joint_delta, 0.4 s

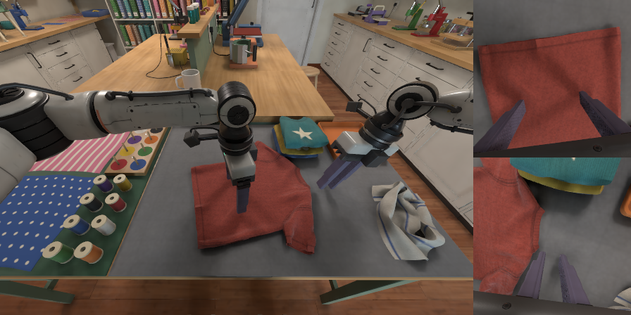R joints 107 60 -113 105 -73 71 30, 444 -256 852, -1 24 -97, 17 -96 -23, 26. L joints 90 14 -91 95 90 -89 6, 422 2 848, 0 0 -100, 97 26 0, 101. Torso joints 287. Base. Head 0 46. Camera 151 0 1258, 70 0 -72, 0 -100 0

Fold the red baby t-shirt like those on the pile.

R562502490536494558416506 L514501514496519483496495 E500501
